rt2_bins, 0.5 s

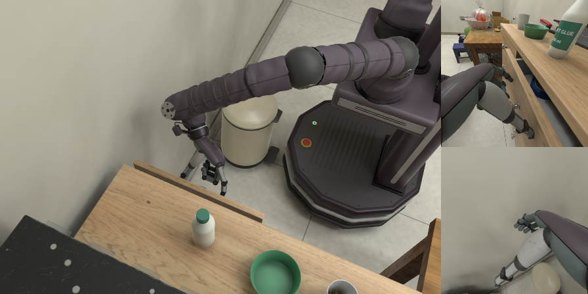R 485 -11 453, 41 77 -49, 81 -56 -19, 114, tips 15 -24 137, 21 109 141, 4 109 141, -13 110 136, -28 111 118. L 434 676 85, -1 66 -75, 100 1 0, 80, tips 15 24 138, 15 -109 140, 7 -35 79, -9 -32 70, -22 -32 62. Camera 176 1152 1180, 20 -49 -85, -91 -42 2

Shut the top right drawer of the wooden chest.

0 128 128 128 128 128 128 0 128 128 128 128 128 128 128 128 128 128 128 128 128 128 128 128 157 127 128 128 128 80 128 128 128 128 129 129 128 128 128 128 128 128 128 128 128
